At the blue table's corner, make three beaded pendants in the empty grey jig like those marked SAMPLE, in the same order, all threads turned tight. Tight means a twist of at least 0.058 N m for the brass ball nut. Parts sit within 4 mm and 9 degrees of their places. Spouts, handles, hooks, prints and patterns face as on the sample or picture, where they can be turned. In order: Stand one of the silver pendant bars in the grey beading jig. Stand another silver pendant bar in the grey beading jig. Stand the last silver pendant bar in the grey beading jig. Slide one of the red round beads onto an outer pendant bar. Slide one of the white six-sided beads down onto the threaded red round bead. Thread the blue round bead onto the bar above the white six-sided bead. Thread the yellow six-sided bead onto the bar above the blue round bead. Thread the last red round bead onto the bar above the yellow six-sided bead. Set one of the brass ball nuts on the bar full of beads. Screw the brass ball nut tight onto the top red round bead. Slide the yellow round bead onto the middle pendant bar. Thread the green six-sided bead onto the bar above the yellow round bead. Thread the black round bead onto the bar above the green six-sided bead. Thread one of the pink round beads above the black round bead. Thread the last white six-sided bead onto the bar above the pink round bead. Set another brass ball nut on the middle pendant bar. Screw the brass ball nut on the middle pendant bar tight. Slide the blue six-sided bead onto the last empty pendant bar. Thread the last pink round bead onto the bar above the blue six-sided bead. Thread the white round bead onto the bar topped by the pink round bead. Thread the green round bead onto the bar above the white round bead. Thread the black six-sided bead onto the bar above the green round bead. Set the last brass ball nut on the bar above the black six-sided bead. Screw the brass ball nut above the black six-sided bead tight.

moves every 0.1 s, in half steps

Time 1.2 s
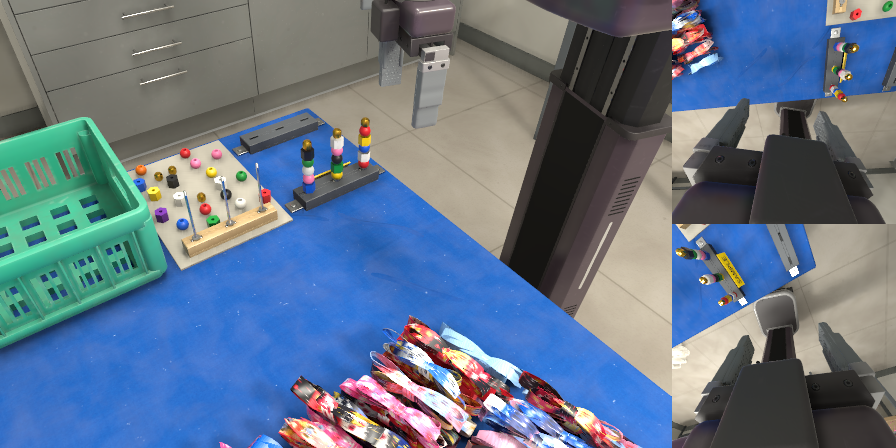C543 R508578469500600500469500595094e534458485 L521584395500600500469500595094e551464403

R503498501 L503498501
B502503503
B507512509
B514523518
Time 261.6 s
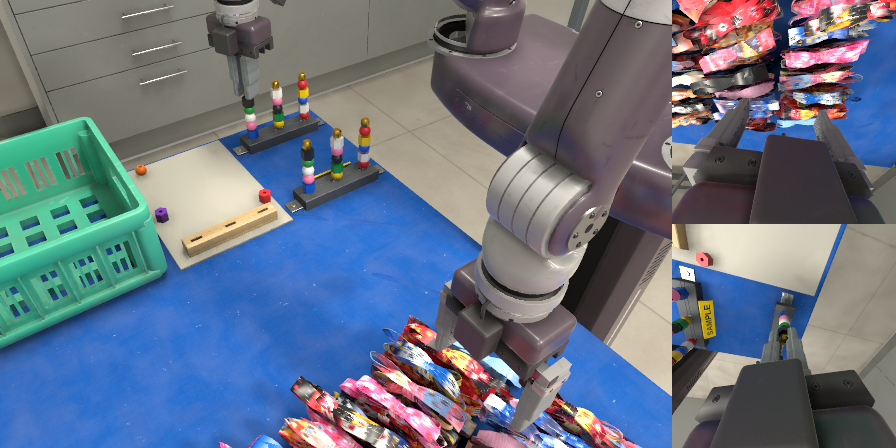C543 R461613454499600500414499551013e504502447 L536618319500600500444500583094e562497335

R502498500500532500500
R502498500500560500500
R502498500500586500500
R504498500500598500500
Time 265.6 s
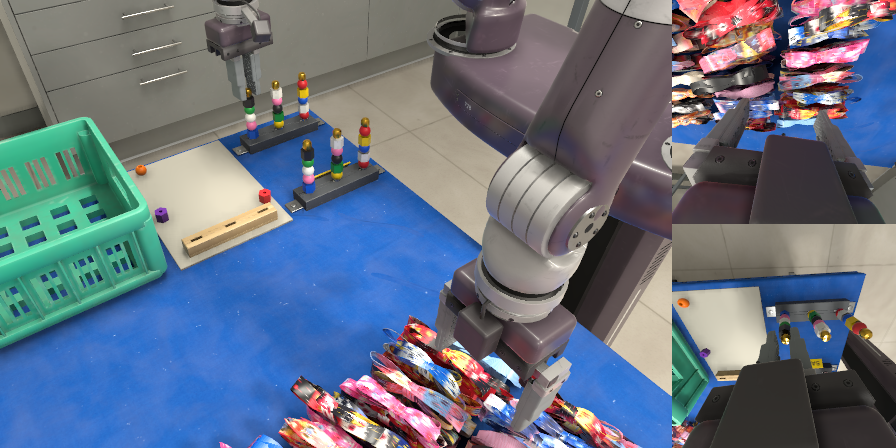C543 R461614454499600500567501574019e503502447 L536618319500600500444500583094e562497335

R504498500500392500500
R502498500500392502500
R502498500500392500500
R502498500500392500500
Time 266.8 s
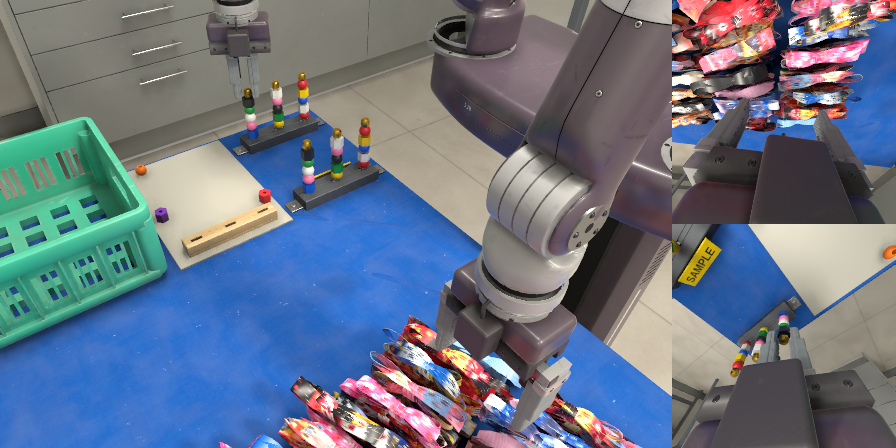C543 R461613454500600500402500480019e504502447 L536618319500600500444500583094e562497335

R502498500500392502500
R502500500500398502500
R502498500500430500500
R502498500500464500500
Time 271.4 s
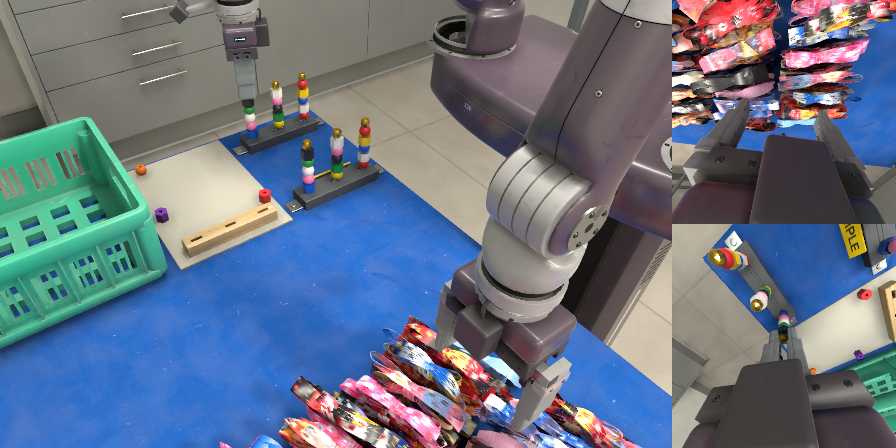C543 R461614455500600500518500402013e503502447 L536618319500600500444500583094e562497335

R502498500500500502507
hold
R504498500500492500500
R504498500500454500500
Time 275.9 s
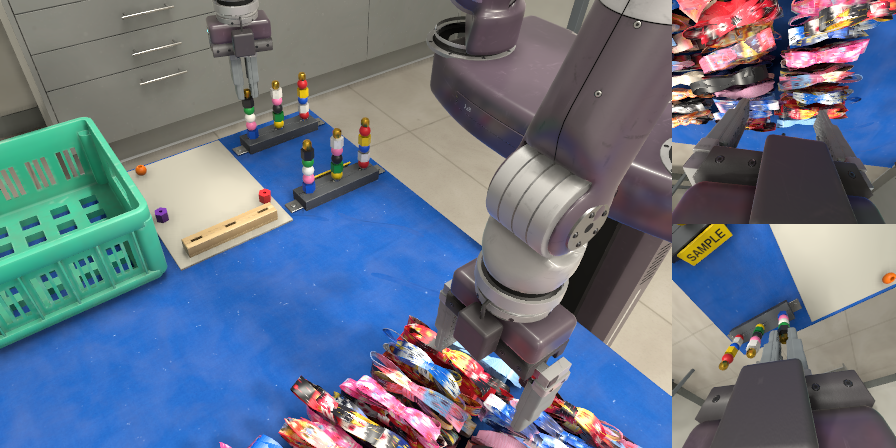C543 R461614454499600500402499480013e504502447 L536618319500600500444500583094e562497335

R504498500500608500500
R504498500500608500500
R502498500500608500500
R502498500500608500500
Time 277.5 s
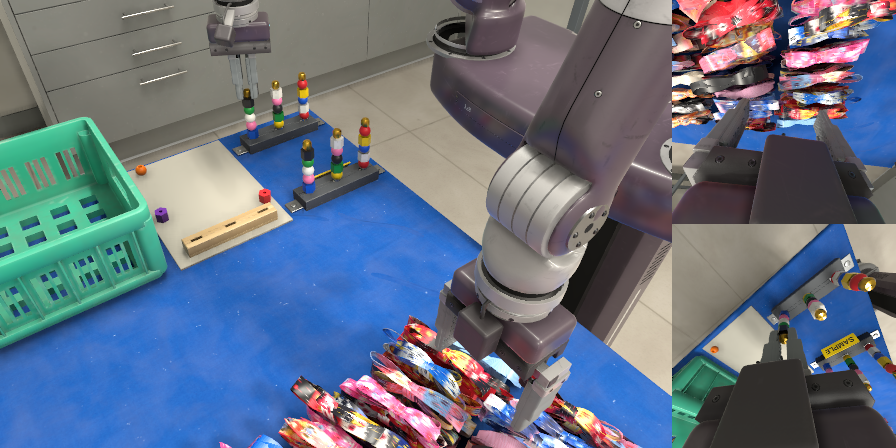C543 R461614454500600500600500503013e503502447 L536618319500600500444500583094e562497335

R502498500500608502500
R502498500500608502500
R502498500500608500500
R502498500500608500500
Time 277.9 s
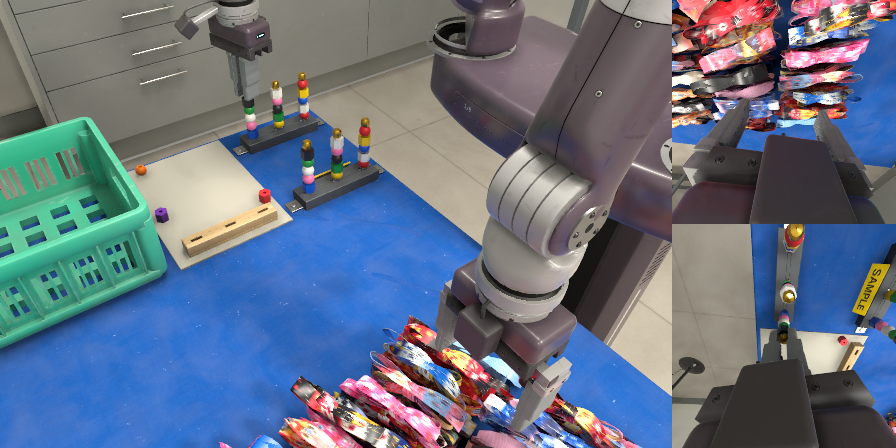C543 R461614455499600500570501428013e503502447 L536618319500600500444500583094e562497335

R502498500500608500500
R504498500498582500500
R504498500498538500500
R504498500500510500500
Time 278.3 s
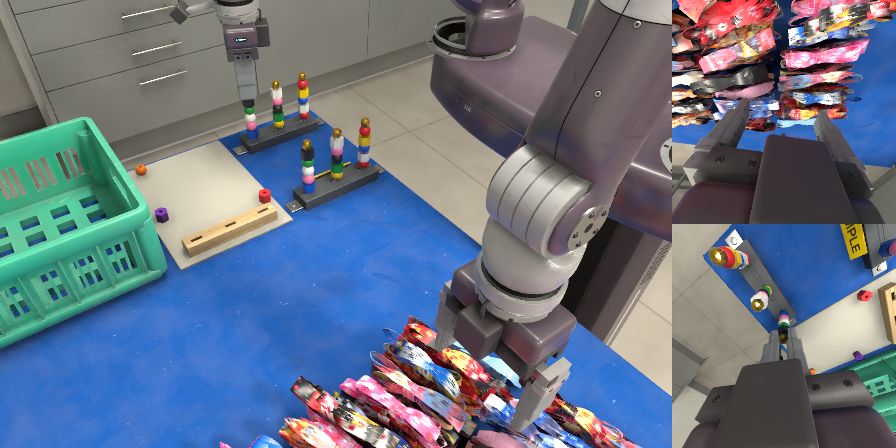C543 R461614455499600499519500402013e503502447 L536618319500600500444500583094e562497335

hold
hold
R502498500500500500507
hold
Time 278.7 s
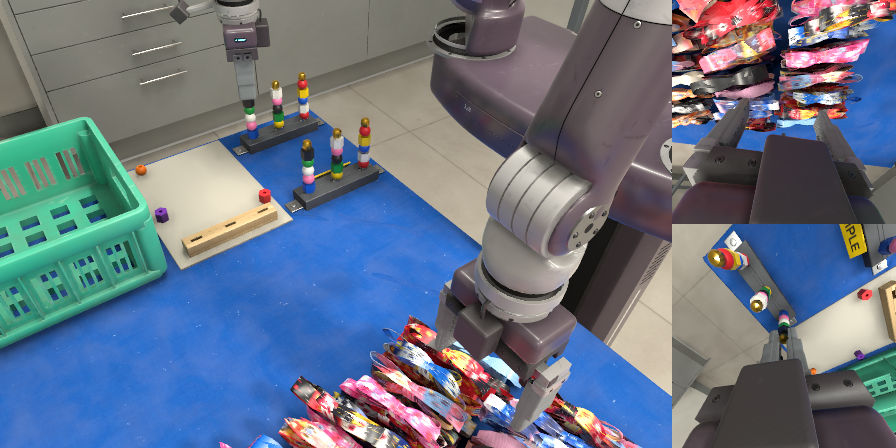C543 R461614455499600500518500402020e503502447 L536618319500600500444500583094e562497335

hold
hold
R502496500500474502500
R502498500500430502500
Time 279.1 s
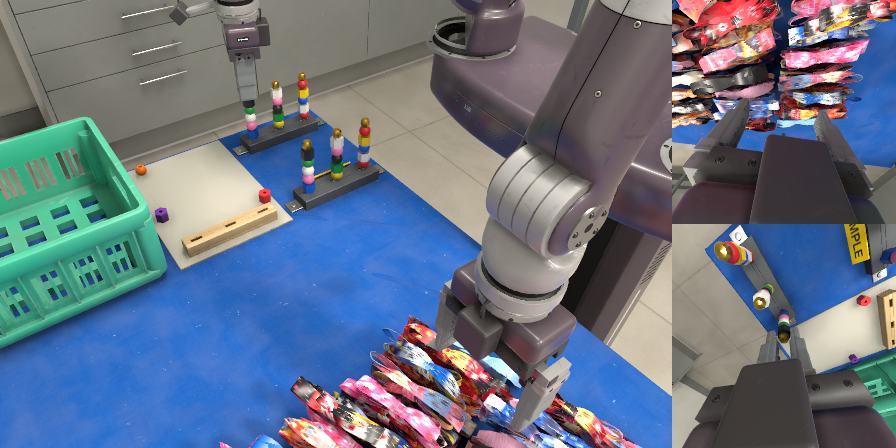C543 R461614455499600500533500406020e504502447 L536618319500600500444500583094e562497335

R504498500500402500500
R502498500500392500500
R502498500500390500500
R502498500500390500500
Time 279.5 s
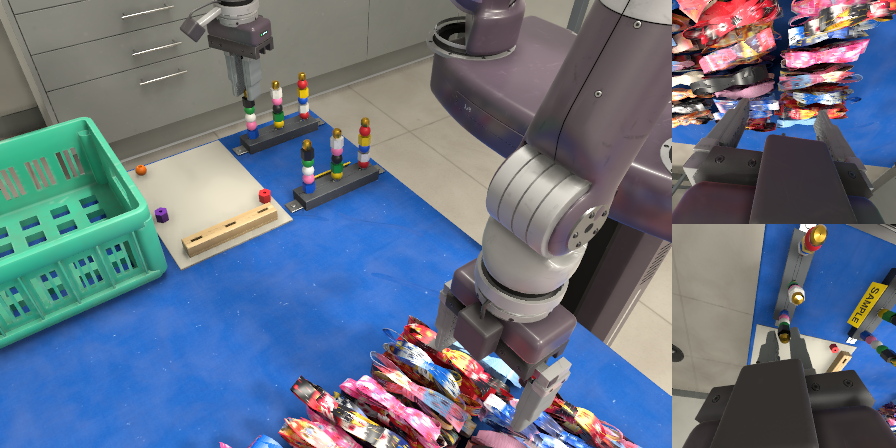C543 R461614455499600500592501460020e503502447 L536618319500600500444500583094e562497335

R502498500500392500500
R502498500500392500500
R504498500500392500500
R504498500500390500500
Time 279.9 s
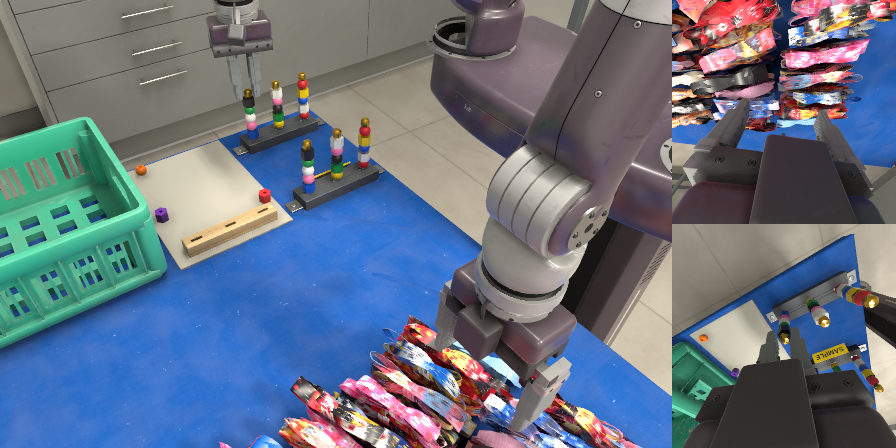C543 R461614455499600500591501541020e503502447 L536618319500600500444500583094e562497335

R502498500500392502500
R502498500500392502500
R504498500500392500500
R502498500500392500500
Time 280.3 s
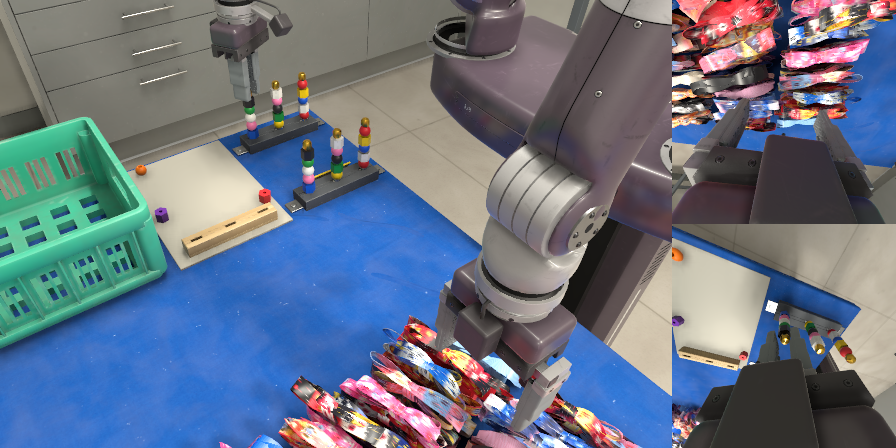C543 R461614454499600500531501595020e504502447 L536618319500600500444500583094e562497335

R502498500500390500500
R502498500502390500500
R502498500502392500500
R502498500500392500500
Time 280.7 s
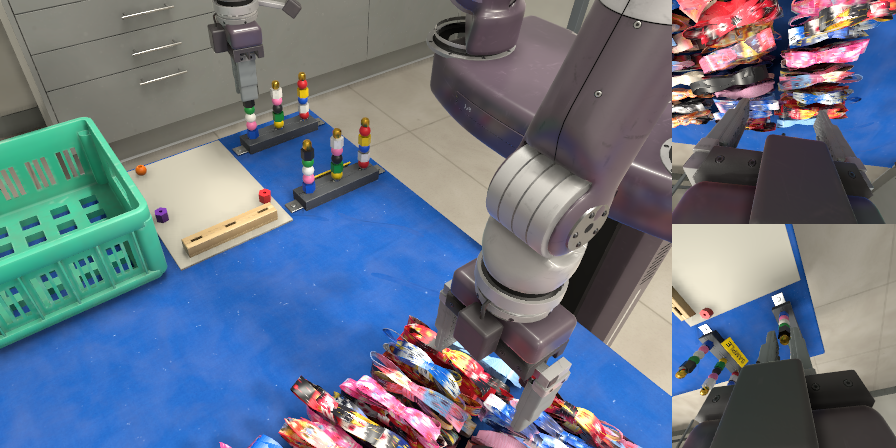C543 R461614454499600500451500587020e503502447 L536618319500600500444500583094e562497335

R504498500500392500500
R504498500500392500500
R502498500500392500500
R502498500500390502500
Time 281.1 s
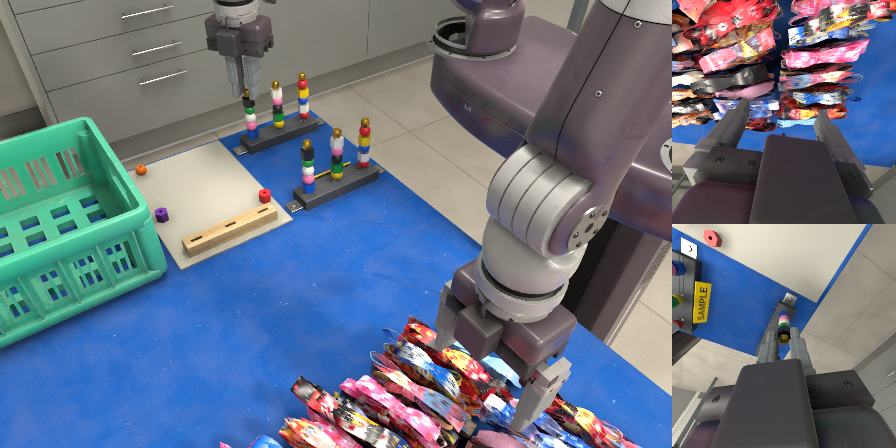C543 R461614454500600500402500522020e503502447 L536618319500600500444500583094e562497335

R502498500500390502500
R502498500500392500500
R502498500500392500500
R502498500500392502500
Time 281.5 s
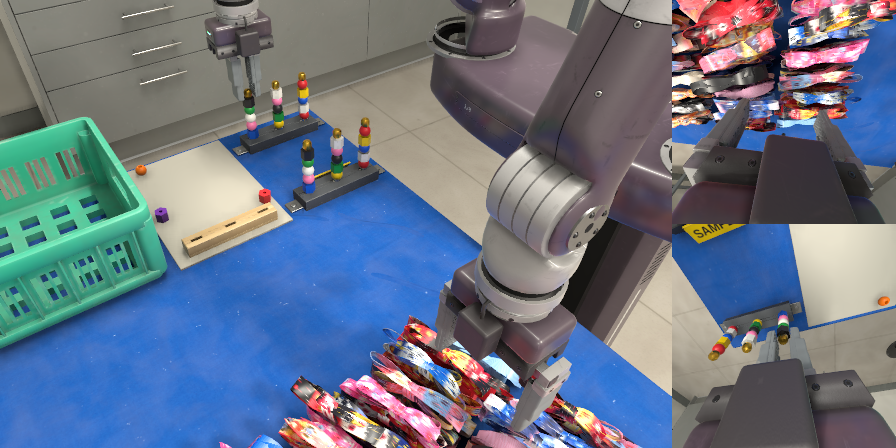C543 R461614454499600500418499442020e503502447 L536618319500600500444500583094e562497335

R502498500500412502500
R504498500500448500500
R504498500500476500500
hold
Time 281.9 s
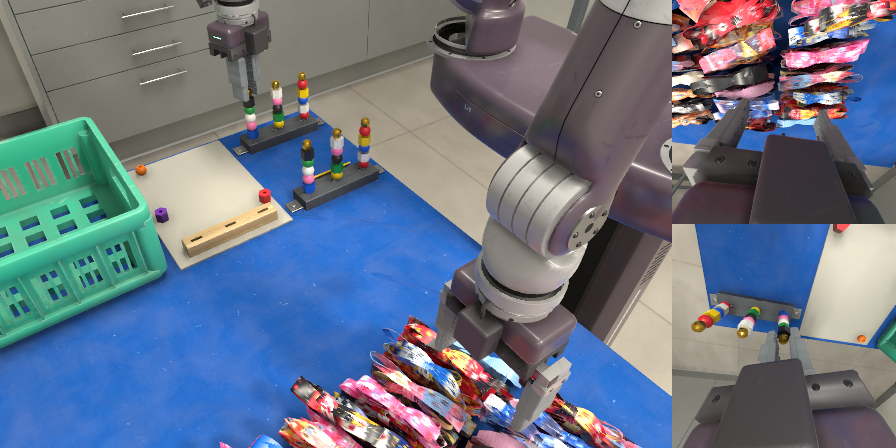C543 R461614454499600500444499417020e503502447 L536618319500600500444500583094e562497335

hold
hold
R502498500500500500490
hold
hold
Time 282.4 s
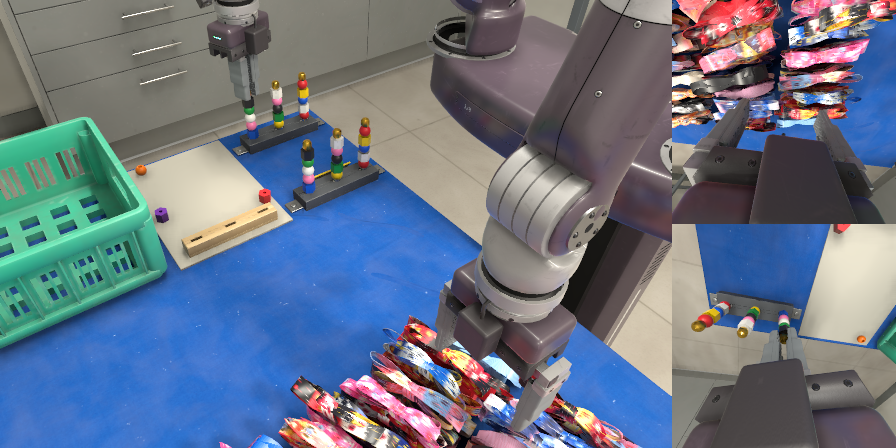C543 R461614454499600500444499417013e503502447 L536618319500600500444500583094e562497335

hold
R502498500500508500500
R502498500500520500500
R502498500500546500500
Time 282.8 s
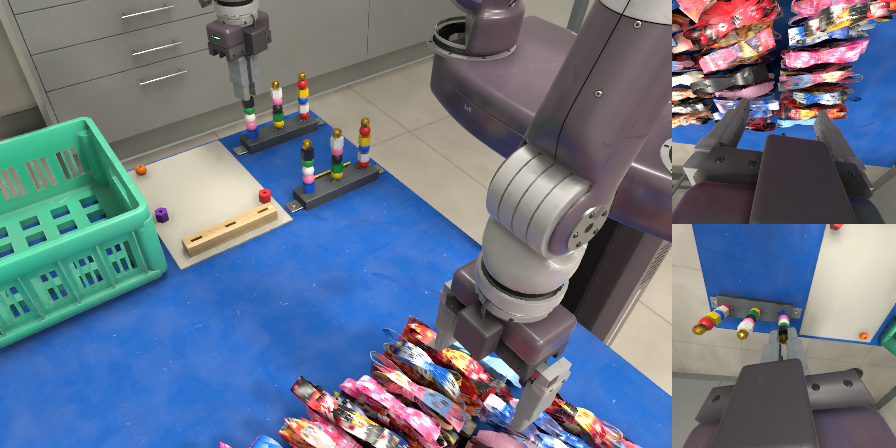C543 R461614454499600500438499422013e503502447 L536618319500600500444500583094e562497335

R502498500500580500500
R504498500500602500500
R504498500500608500500
R502498500500608500500
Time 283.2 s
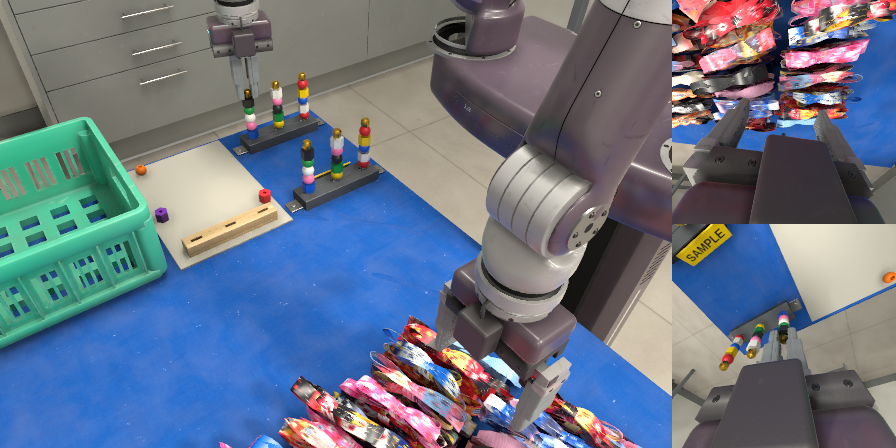C543 R461614454499600500402499481013e503502447 L536618319500600500444500583094e562497335

R502498500500608500500
R502498500500606500500
R502498500500608500500
R502498500500608500500
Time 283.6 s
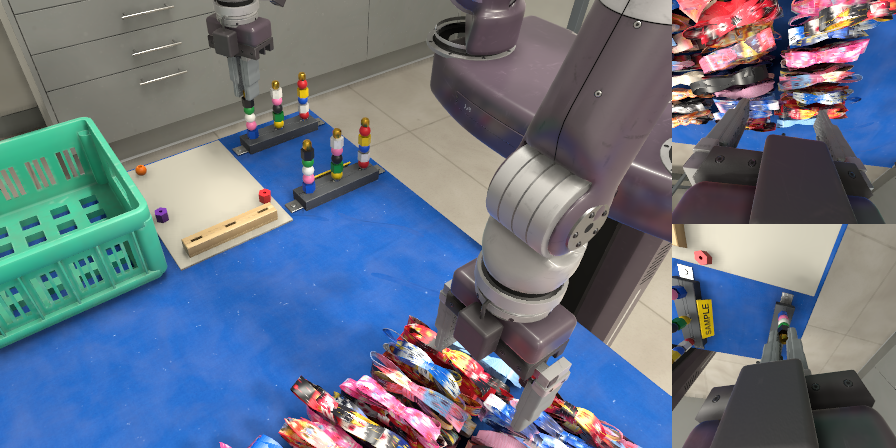C543 R461614455499600500419499559013e503502447 L536618319500600500444500583094e562497335

R502498498498608500500
R504498498498608500500
R504498500500608500500
R502498500500608500500
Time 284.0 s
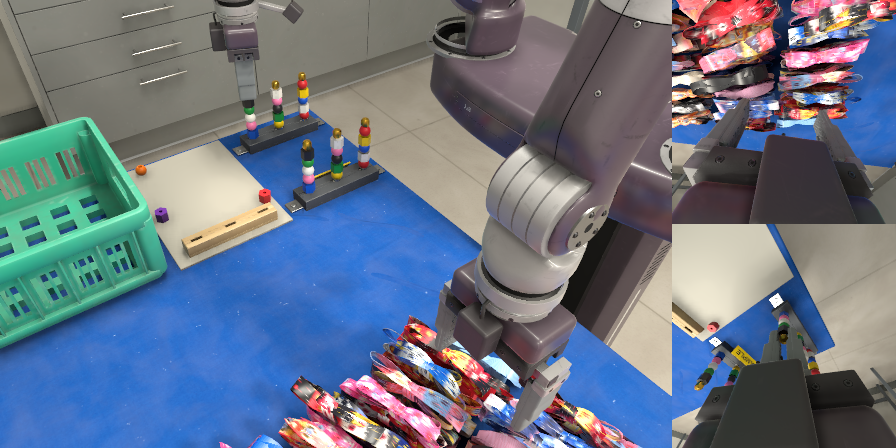C543 R461614454499600500489500599013e503501447 L536618319500600500444500583094e562497335

R502498500498608500500
R502498500498608500500
R502498500500606500500
R502498500500606500500
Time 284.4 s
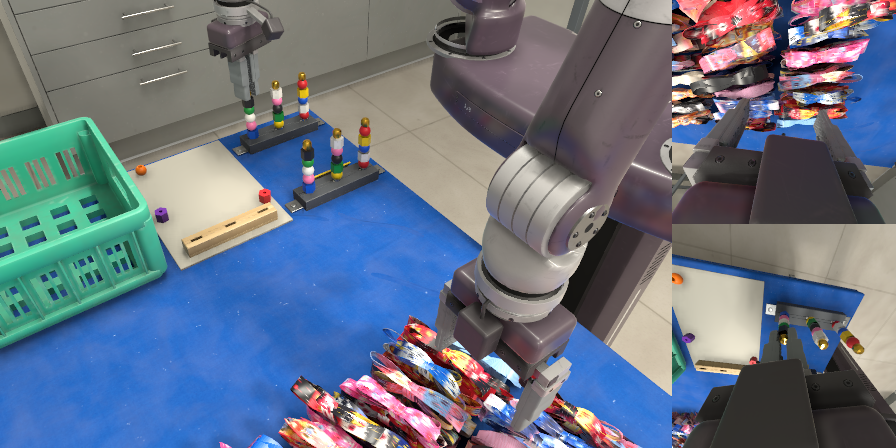C543 R461614455499600500565500576013e503502447 L536618320500600500444500583094e562497335

R502498498498608500500
R502498500498608500500
R502498500500608500500
R504498500500608500500
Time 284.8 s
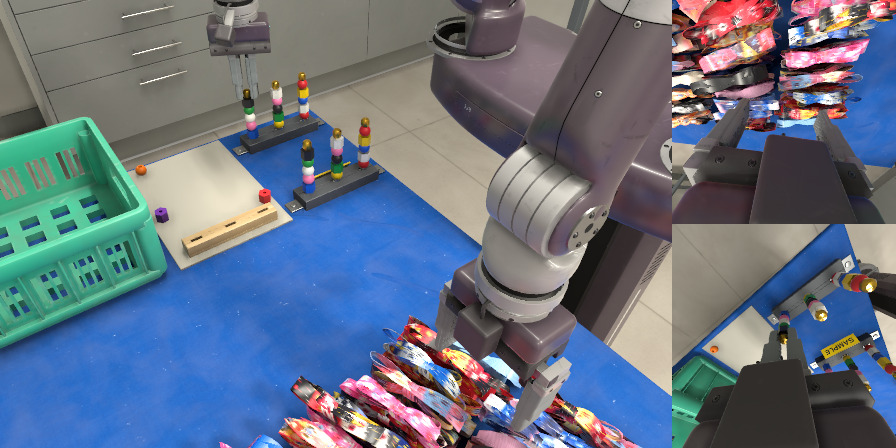C543 R461614455500600500600500503013e503502447 L536618319500600500444500583094e562497335

R504498500500608500500
R502498500500608500500
R502498500500608500500
R502498500500608502500
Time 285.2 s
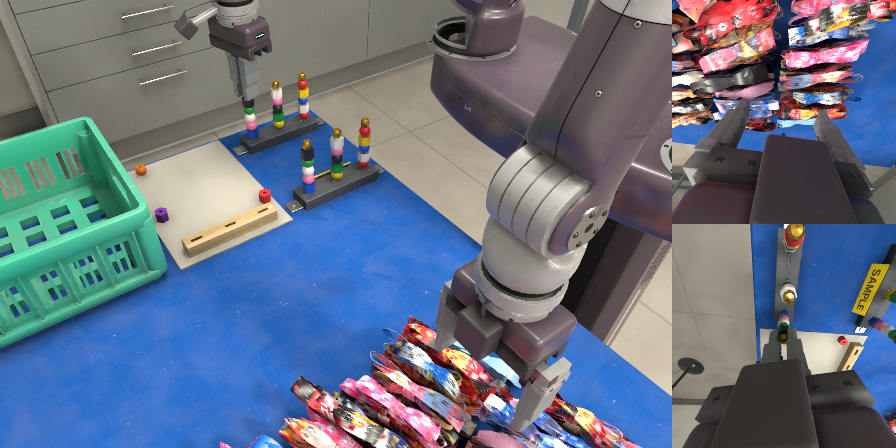C543 R461614455500600500570500428013e503502447 L536618319500600500444500583094e562497335

R504498500500608502500
R504498498500582500500
R502498498500538500500
hold
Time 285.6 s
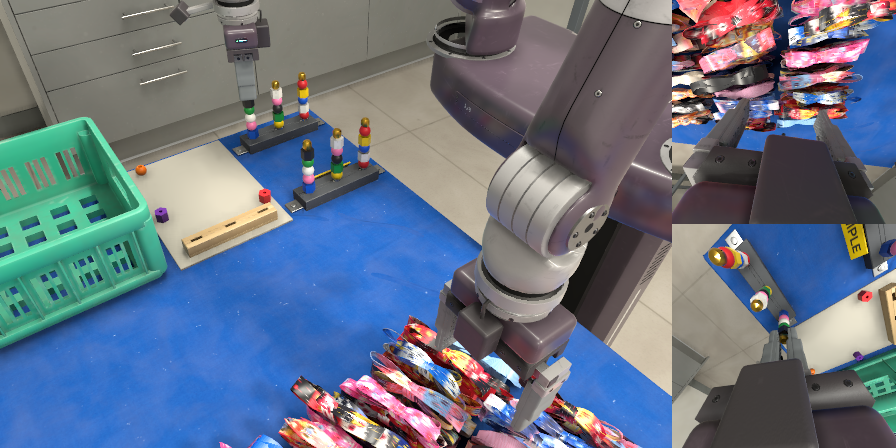C543 R461614454499600500519500402013e503501447 L536618319500600500444500583094e562497335

hold
R502498500500500500507
hold
hold
